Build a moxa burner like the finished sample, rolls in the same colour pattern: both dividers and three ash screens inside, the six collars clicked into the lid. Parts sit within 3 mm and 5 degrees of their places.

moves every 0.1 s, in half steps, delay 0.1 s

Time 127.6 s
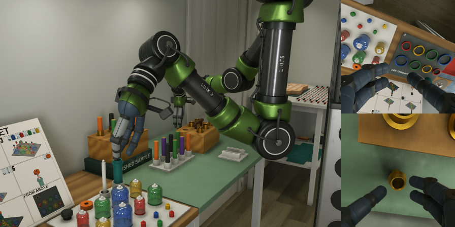C515 R511620668498599490475490404032t500475645i512524647m488524647e567554594 L472568432472596503470495405025t500521645i512479646m488480646e560568457

hold
R502512500
R502526500
R502536500
R502536500t500504500i500496500m500495500
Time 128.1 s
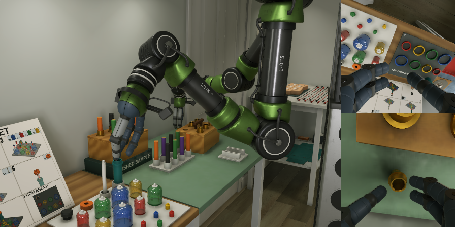C515 R511622668498600490475490404032t500475645i512524647m488524647e567553594 L471568432472596503470495405025t500521645i512479646m488480646e560568457

R502526500t500511500i500489500m500489500
R502516498t500510497i500492498m500492497
Rt500502500i500498500m500497500
R502502498t500506498i500495498m500494498
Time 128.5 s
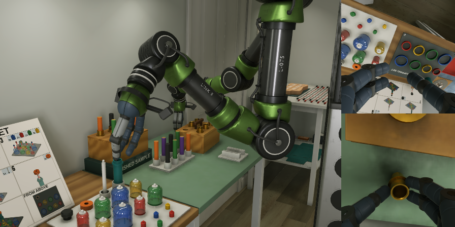C515 R511627668498600490475490404018t500482645i512518647m488517647e566553595 L471568432472596503470495405025t500521645i512479646m488480646e560568457

Rt500520491i500483494m500482494
Rt500533481i500472488m500472487
Rt500536477i500470485m500469484
Ri500470485
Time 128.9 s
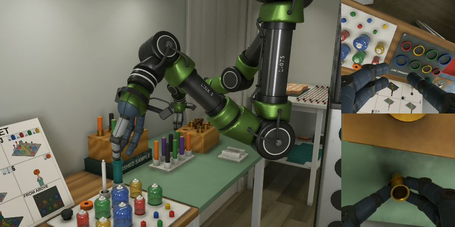C515 R511628668498600490475490404014t500484644i512516646m488515646e566553595 L471568432472596503470495405025t500521645i512479646m488480646e560568457

R502494500t500534479
R502476498t500533479
R504450497
R504416489
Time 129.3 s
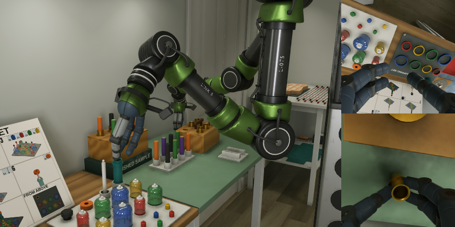C515 R511627668498600490475490404013t500485643i512516646m488515646e567553595 L471568432472596503470495405025t500521645i512479646m488480646e560568457

R505390474
R511380443
R518384407498500500500
R523402373
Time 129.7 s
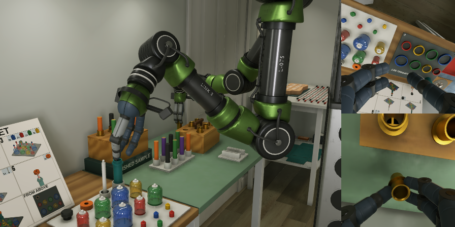C515 R511613665497600491475490404013t500486643i512516646m488515646e569556591 L471568432472596503470495405025t500521645i512479646m488480646e560568457

R525424352498498500500
R527456352
R526484366
R519514404
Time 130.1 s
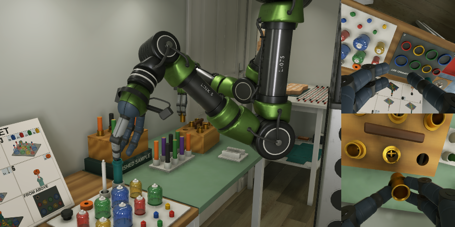C515 R514600645497600491476490403013t500486643i512516646m488515646e577562579 L472568432472596503470495405025t500521645i512479646m488480646e560568457

R513532442
R507532472t500533480i500469484m500470484
hold
R501508496498500500500
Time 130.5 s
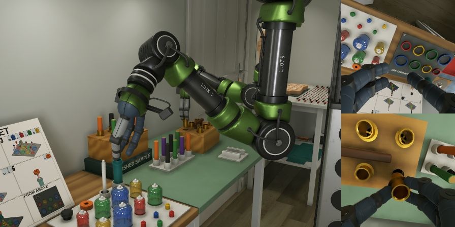C515 R517603633497599490476490403013t500486643i512516646m488515646e583565572 L471568432472596503470495405025t500521645i512479646m488480646e560568457

hold
R502500500
hold
hold
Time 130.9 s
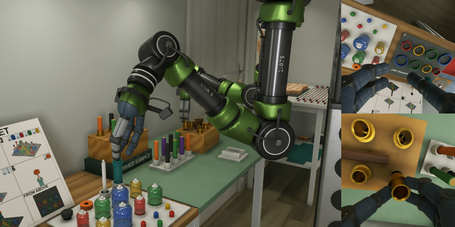C515 R517604632497599489476489404013t500486643i512516646m488515646e583565572 L471568432472596503470495405025t500521645i512479646m488480646e560568457

hold
R502504500
R502508500498500500500
R502514500
R502516500
hold
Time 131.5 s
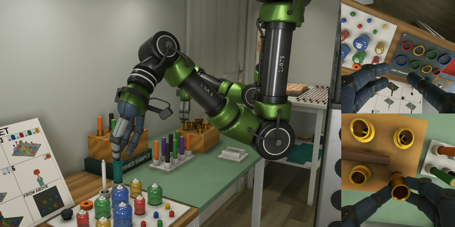C515 R517605632497599489476488404013t500486643i512516646m488515646e583565572 L471568432472596503470495405025t500521645i512479646m488480646e560568457

hold
R502502500
hold
hold
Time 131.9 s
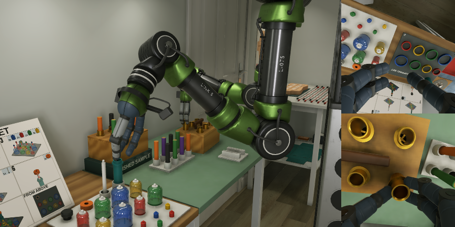C515 R517607632497599489476488404013t500486643i512516646m488515646e583565572 L471568432472596503470495405025t500521645i512479646m488480646e560568457

Rt500532481i500469483
R502500500
R502512498
R502526498
R502536498
R502538500
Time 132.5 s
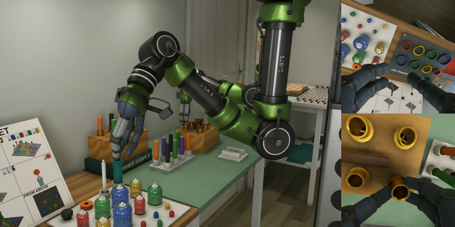C515 R517608632497599489476488404013t500485643i512516646m488515646e583565572 L471568432472596503470495405025t500521645i512479646m488480646e560568457

R502534500
R502530500
R502526500
R502532500
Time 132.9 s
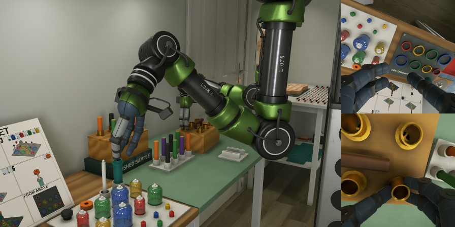C515 R517613632497599489476488404013t500486643i512516646m488515646e584565572 L472568432472596503470495405025t500521645i512479646m488480646e560568457

R502532500t500534478i500470485
R502528500
R502516500
R502504498
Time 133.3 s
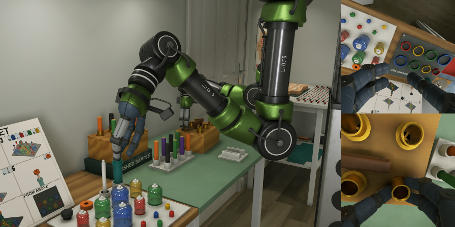C515 R517613632496599489476489404013t500486643i512516645m488515646e584565572 L472568431472596504470495405025t500521645i512479646m488480646e560568457

R502498498
R502494498
R502492498
hold
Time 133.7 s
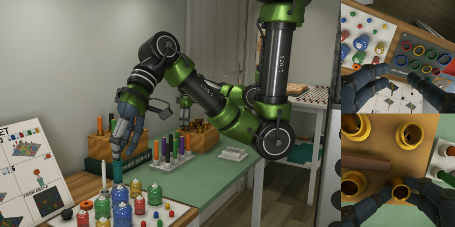C515 R517613632497599488476488404013t500486643i512516646m488515646e584565572 L471568432473596503470495405025t500521645i512479646m488480646e560568457

hold
hold
hold
hold
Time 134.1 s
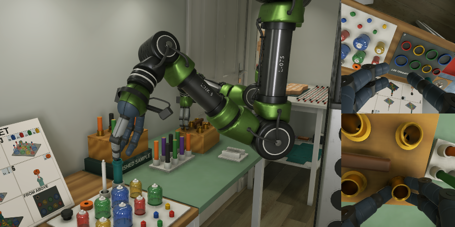C515 R517613632497599488476488404013t500486643i512517646m488515646e584565572 L471568432472596503470495405025t500521645i512479646m488480646e560568457

R502500500t500518492i500484494m500484494
R502502500t500499500i500499500m500499500
Rt500498500i500501500m500501500
Rt500498500i500503500m500502500
Rt500498499i500504499m500503499
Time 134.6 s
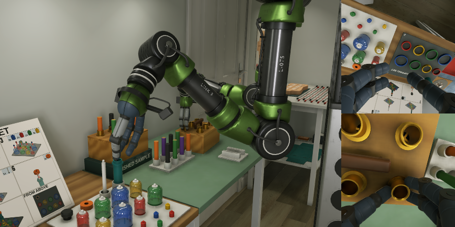C515 R517613632497599489476488404018t500483643i512518646m488517647e584565571 L471568432472596503470495405025t500521645i512479646m488480646e560568457

Ri500503500
Ri500502500
Rt500501500
R502496500t500499501i500501500m500503500
R502474500t500497502m500503501
R501450496500498500500t500495502i500502500
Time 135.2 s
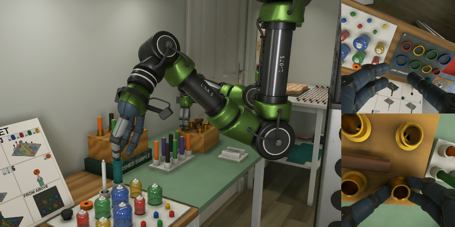C515 R517613632497599489476488404022t500482643i512521646m488520646e584565572 L471568432472596503470495405025t500521645i512479646m488480646e560568457

R502426477502492500500
R502420451506482499500t500500501i500498500m500498500
R506444407510468498500t500508498i500493499m500493498
R506478370514456499500t500502500i500498500m500497500
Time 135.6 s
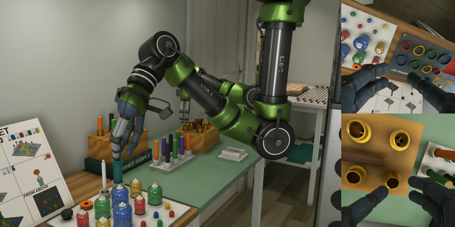C515 R517603629498599490481490402027t500478645i512522646m488521646e584565571 L471568432472596503470495405025t500521645i512479646m488480646e560568457

R509506353514452499500t500510497i500492498m500491498
R508516360514454499500t500497502i500501501m500502501
R507522393510464500500m500502501
R505524425506474501500
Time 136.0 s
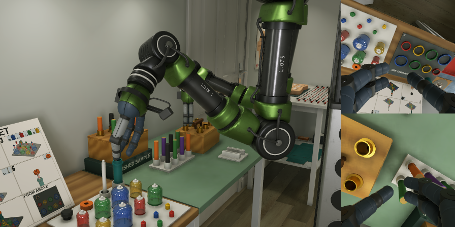C515 R518603607500600498505498400016t500483644i512517646m488516646e595568561 L472568432472596503470495405025t500521645i512479646m488480646e560568457

R504520460
Rt500499500
hold
R504502497
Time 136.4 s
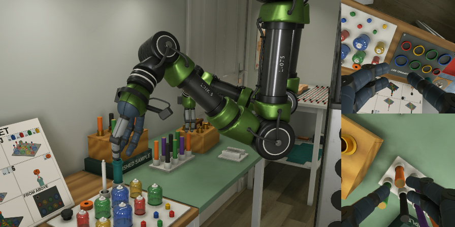C515 R518605601500600500514500401023t500479646i512519647m488519647e601568559 L471568432473596503470495405025t500521645i512479646m488480646e560568457

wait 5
R502500502
hold
hold
R500516502
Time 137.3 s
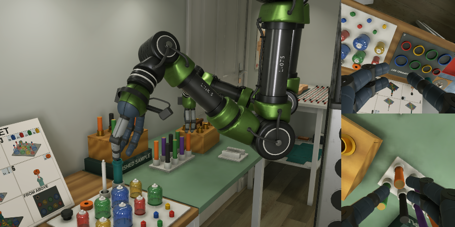C515 R518606601500600500514500401023t500479646i512519647m488519647e601568559 L471568432472596503470495405025t500521645i512479646m488480646e560568457

R500534502
R500544500
R502546500t500505500i500496500m500496500
R502532500i500495500m500495500
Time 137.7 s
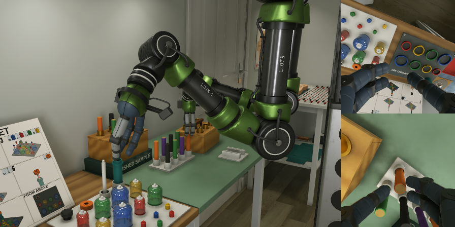C515 R518611601500600500514500401023t500479646i512519647m488519647e602568559 L471568432472596503470495405025t500521645i512479646m488480646e560568457

R502520500t500505500i500495500m500495500
Rt500505500i500495500m500495500
Rt500505500i500495500m500495500
Rt500505500i500495500m500495500
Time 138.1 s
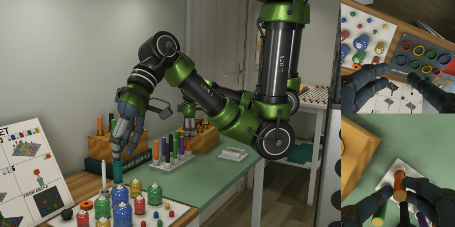C515 R518614601500600500514500401012t500485646i512514647m488514647e602568558 L471568432472596503470495405025t500521645i512479646m488480646e560568457

Rt500503499i500498499m500498499
Rt500508496i500494497m500495497
Rt500513494i500490496m500491496
R502498500t500514493i500489495m500489495
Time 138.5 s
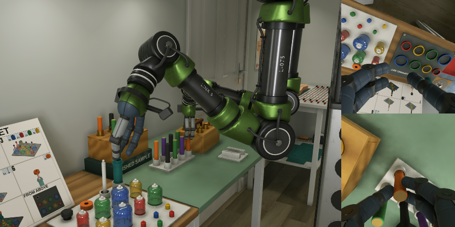C515 R518614601500600500514500401009t500487645i512513647m488512646e602568558 L471568432472596503470495405025t500521645i512479646m488480646e560568457

R502480500t500513494i500488495
R502456500
R501430504
R500412512
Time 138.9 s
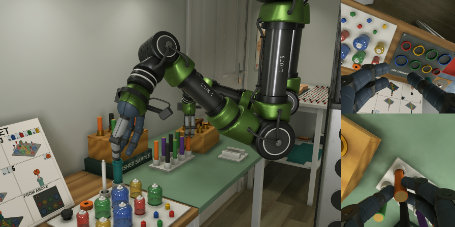C515 R518611601500600500514500401007t500488645i512512646m488512646e602568558 L471568432472596503470495405025t500521645i512479646m488480646e560568457

R499408547500498500500
R499410586498498498500
R497412619
R497414635496498499500
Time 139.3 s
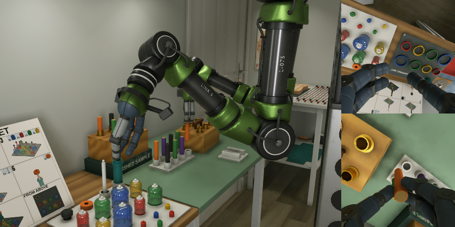C515 R517597608500600499514499401007t500488645i512512646m488512646e598568560 L471568432472596503470495405025t500521645i512479646m488480646e560568457

R498424631
R499440616
R501474584
R502504549500500500500
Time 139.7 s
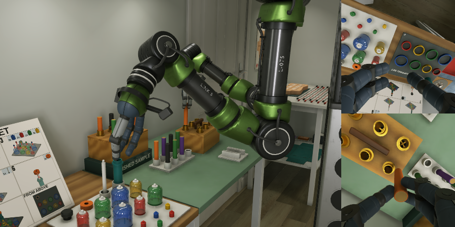C515 R516586628500600497515497401007t500488645i512512646m488512646e586566568 L471568432473596503470495405025t500521645i512479646m488480646e560568457

R502516522
hold
hold
R502502500
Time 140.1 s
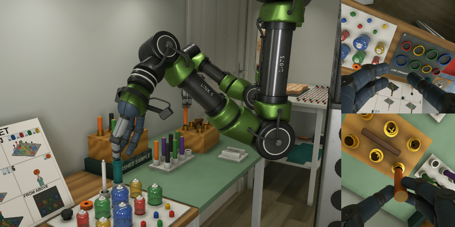C515 R516588632500600497515497401007t500488645i512512646m488512646e584565571 L471568432472596503470495405025t500521645i512479646m488480646e560568457

hold
R502500500
R502500500
R502504500
R504510499498500500500
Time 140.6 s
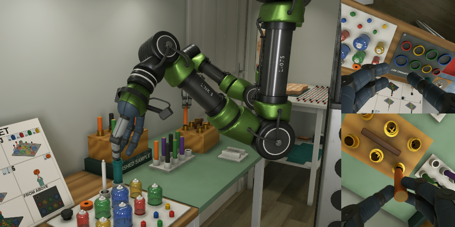C515 R516588632500600497515497401007t500488645i512512646m488512646e584565571 L471568432472596503470495405025t500521645i512479646m488480646e560568457

R504520499
R504530499
R502540500
R502546500
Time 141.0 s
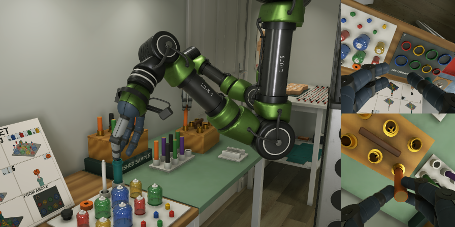C515 R517591632500600496515496401007t500488645i512512646m488512646e585565571 L471568432472596503470495405025t500521645i512479646m488480646e560568457

R502550500
R502554500
R502548500
R502542500
